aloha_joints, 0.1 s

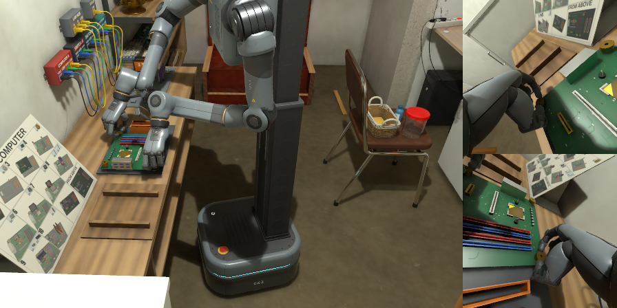R joints 38 50 -81 99 24 -30 42, 509 -80 28, 0 -1 -100, 72 69 0, 7, tips 18 29 107, 25 62 107, 6 44 73, -13 40 65. L joints -10 7 -42 99 -37 -98 106, 388 152 30, 0 0 -100, -36 -93 0, 7, tips 17 -30 106, 25 -62 107, 6 -44 74, -13 -40 66. Torso joints 763. Base. Camera 366 1248 872, -18 -78 -60, -97 23 0
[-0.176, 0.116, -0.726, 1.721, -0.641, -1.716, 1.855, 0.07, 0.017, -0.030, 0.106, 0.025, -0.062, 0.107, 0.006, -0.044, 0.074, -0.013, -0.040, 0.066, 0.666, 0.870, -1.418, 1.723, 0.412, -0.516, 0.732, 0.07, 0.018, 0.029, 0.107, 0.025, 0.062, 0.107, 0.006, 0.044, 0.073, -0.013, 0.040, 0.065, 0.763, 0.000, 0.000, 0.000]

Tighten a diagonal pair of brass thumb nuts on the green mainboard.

[-0.196, 0.208, -0.763, 1.785, -0.617, -1.619, 1.741, 0.00, 0.021, -0.052, 0.095, 0.024, -0.042, 0.095, 0.006, -0.044, 0.071, -0.013, -0.040, 0.063, 0.561, 0.822, -1.310, 1.732, 0.279, -0.652, 0.892, 0.00, 0.021, 0.052, 0.095, 0.024, 0.044, 0.096, 0.006, 0.044, 0.070, -0.013, 0.040, 0.062, 0.763, 0.000, 0.000, 0.000]
